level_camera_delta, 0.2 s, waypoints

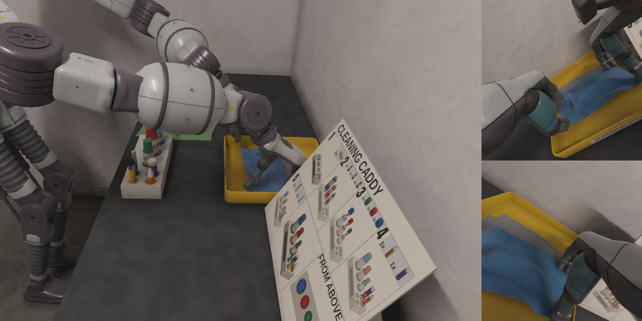R 137 582 791, -7 100 1, 100 7 2, 81, tips 11 -27 145, 30 74 154, 6 75 155. L 49 541 986, 11 99 0, -99 11 -3, 33, tips 21 -31 154, 29 -84 155, 6 -85 155. Base. Camera 611, 3 54 84, 100 -6 0

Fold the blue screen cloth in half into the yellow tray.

R500500500501500498501t500500500i500501500m500500500 L502510500499500504501t500500500i500500500m500502499 B500500500
